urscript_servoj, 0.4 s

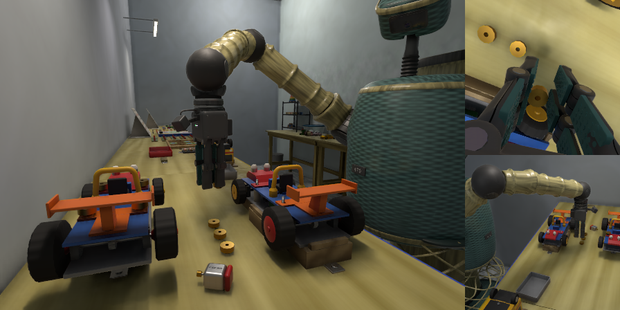R joints 128 9 59 94 -50 -69 52, 693 139 97, -1 0 -100, 26 -97 0, 22. Torso joints 402. Camera 758 681 246, -21 -96 -18, -98 21 0
servoj([2.2421, 0.1498, 1.0348, 1.6331, -0.8780, -1.2104, 0.9048])
rq_move(205)
set_torso([0.402])

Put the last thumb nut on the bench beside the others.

servoj([2.1966, 0.1204, 0.9546, 1.6175, -0.8983, -1.1128, 1.0361])
rq_move(230)
set_torso([0.401])
